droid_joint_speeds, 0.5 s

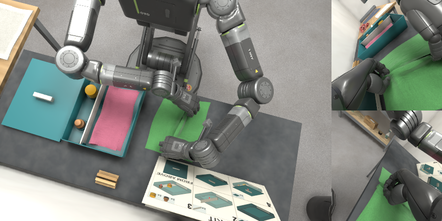R joints 92 0 -95 96 75 -49 13, 356 206 14, 0 1 -100, 5 100 1, 0, tips 17 47 118, 20 59 124, 4 57 123, -12 59 122, -28 60 109. L joints 68 40 -50 81 96 -84 -61, 535 190 14, 1 -1 -100, 4 100 -1, 0, tips 18 -48 118, 24 -58 125, 4 -65 123, -13 -62 122, -28 -64 109. Torso joints 184. Base. Camera 649 187 982, -25 -6 -97, -26 96 0

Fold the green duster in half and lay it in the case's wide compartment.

[0.00, 0.00, 0.00, 0.00, 0.00, 0.00, 0.00, 1.00, -0.006, -0.040, 0.019, 0.003, 0.017, 0.010, 0.000, 0.005, 0.004, 0.000, -0.007, 0.000, 0.002, -0.008, 0.000, 0.00, 0.00, 0.00, 0.00, 0.00, 0.00, 0.00, 1.00, -0.006, 0.041, 0.023, 0.001, -0.018, 0.013, 0.000, -0.004, 0.004, 0.000, 0.010, 0.000, 0.000, 0.008, 0.000, 0.000, 0.000, 0.000, 0.000]
